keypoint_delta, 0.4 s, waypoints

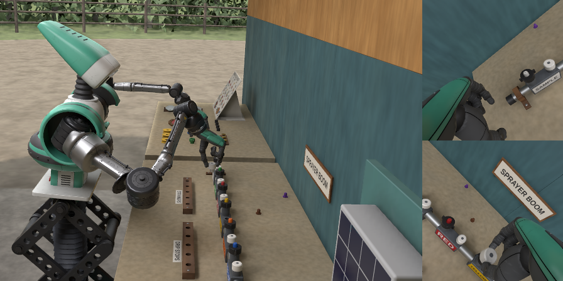R 28 559 1632, 0 100 1, 96 0 27, 12, tips 15 27 124, 15 65 125, 6 45 63, -10 43 56, -22 42 51. L -31 605 2165, 0 100 1, -100 0 -6, 30, tips 15 -16 124, 15 -78 125, 6 -44 74, -10 -40 66, -21 -39 59. Base. Camera 1632, 1 28 96, 100 -4 0

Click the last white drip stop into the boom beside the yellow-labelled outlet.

R552583404511501505489501495t502518494i503482494m500500500r500500500l501499501 L500500500495500499504499500t500500500i499500500m500500500r500500500l500500500 B500500500
